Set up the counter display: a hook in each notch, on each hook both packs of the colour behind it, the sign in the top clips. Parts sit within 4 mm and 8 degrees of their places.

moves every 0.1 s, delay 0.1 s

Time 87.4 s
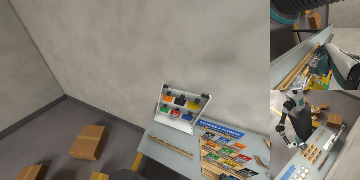C537 R631679277529574560405518524050t515516624i521580625m504581625r488578622l473580609e596612188

Rt500510499i500494500m500495500r500497500l500496500
Ri500495500m500493499r500496500l500497500
Rt500508499m501492499r500498499l500497500
Rt500509499i500497500m501492499r500498499l500497500
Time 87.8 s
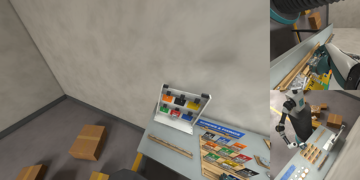C537 R631679277529574560405518524041t516520624i521572625m504580625r487575622l473575609e596612188

Rm501492499r500498499
R499494500t499510499r500499500l500498500
R499486501i500499500m500491499
R495478505
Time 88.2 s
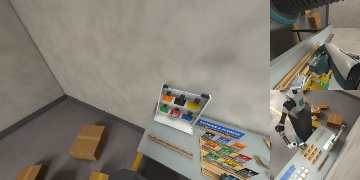C537 R631677277529575560405518524040t516520624i521570625m504580626r487576622l473572609e596610187

R488475512
R479475521
R471477530
R465479536
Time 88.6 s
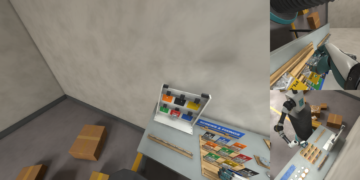C537 R624668285529575560405518524040t516520624i521570625m504580626r487576622l473572609e598609187

R463479537
R463479538
R464480537
R467482540
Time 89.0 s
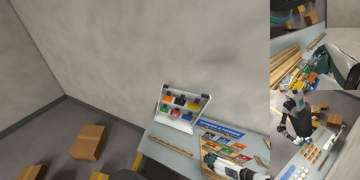C537 R611661298530574560405518524039t516520625i521570625m504580626r487576622l473572609e595614193

R472486544
R480491549
R489498552t498509498m501492498
R497503554
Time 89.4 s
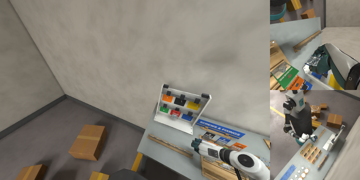C537 R601656319529574560405518524039t516520624i521570625m504579626r487576622l473572609e586626216

R502507554
R505509552
R505509551500499500500
R504507546
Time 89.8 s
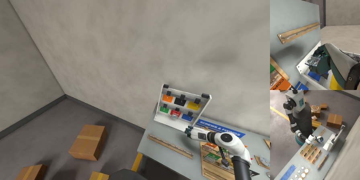C537 R603660338529575560404518524040t516520624i521570625m504579626r487576622l473572609e582626234

R502505540500500500500
R501504530t498510498
R500502521
R499500512
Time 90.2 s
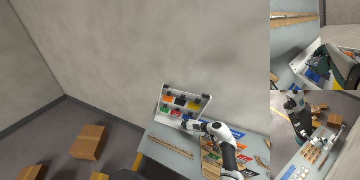C537 R604663354528575560404518523040t515520624i521570625m504579626r487576622l473572609e581619253

R499499504
hold
hold
hold
hold
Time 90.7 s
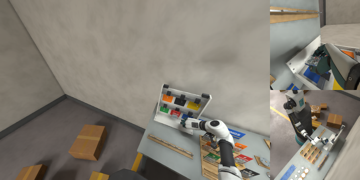C537 R604663356528575560404518523040t515520624i521570625m504579626r487576622l473572609e581618255

R498498498
hold
hold
hold
R502500505
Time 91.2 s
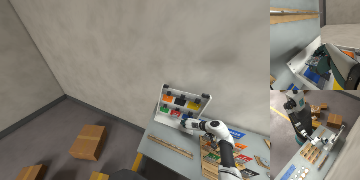C537 R604663355528575560404518523040t515520624i521570625m504579626r487576622l473572609e581619254

R505501510
R505503512
R505504513
R507503517
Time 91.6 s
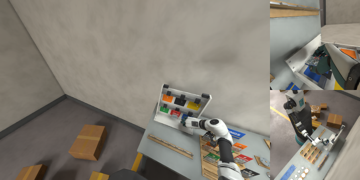C537 R606665360528575560404518523040t515520624i521570625m504579626r487576622l473572609e582614260

R508501519
R505501514
R502502506
R500501501
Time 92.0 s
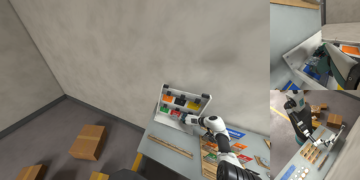C537 R609667366528575560404518523040t515520624i521570625m504579626r487576622l473572609e584606267

R499500499
hold
R498499499
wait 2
Rt500505499m500496499r500499500
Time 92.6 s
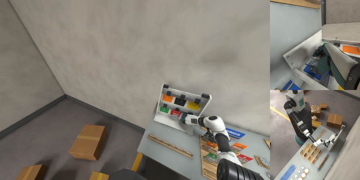C537 R609667366528575560404518523040t515519624i521570625m504579626r487576622l473572609e584605268

R498500499t500501500m500500501r500500501
Rt500498500i500502500m500502500r500502500l500502500
Rt500496500i500505500m500504500r500505500l500505500
Rt500493500i500510500m500507499r500507499l500510500
Ri500510500m500505499
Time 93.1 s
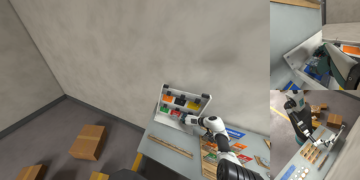C537 R609668366528575560404518523046t514516624i521573625m504582626r487579622l473576609e584605268

Rm500500499l500506500
Ri500503501m500497500l500504500
R498498498t501498500i500503501m500498500r500501500l500503500
R495497490l500503500
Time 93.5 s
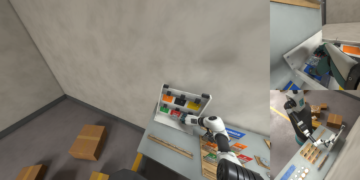C537 R609667366528575560404518523057t514511624i521582625m504583625r487583621l472584609e584605268

R492495480
R490494468
R490491461
R494490454
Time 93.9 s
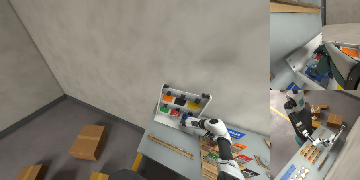C537 R606666356529575560404518523059t515510624i521584626m504583625r487584621l472587609e581618254

R503487450
R510486446
R514485445499500500500
R514486445
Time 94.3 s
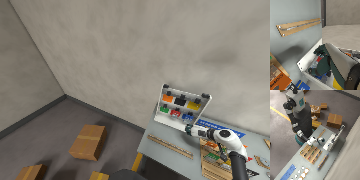C537 R608661336529575560404518523059t515510624i521584626m504583625r487584621l472587609e586624233

R514486445499501501500
R513486446
R514485446
R514486445
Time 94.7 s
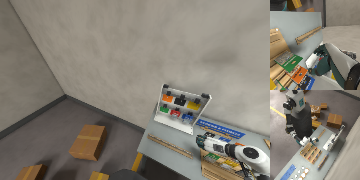C537 R613657316528576558405517524059t515510624i521584626m504583625r487584621l472587609e592622215

R514487445
R516489446499500500500
R519494448
R525502450
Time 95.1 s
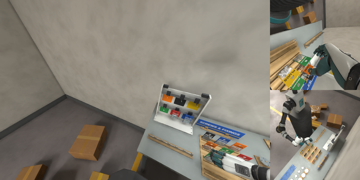C537 R619652293528576558404517524059t515510624i521584626m504583625r487584621l472587609e602606191

R530512454
R533520460
R535525464
R534525467
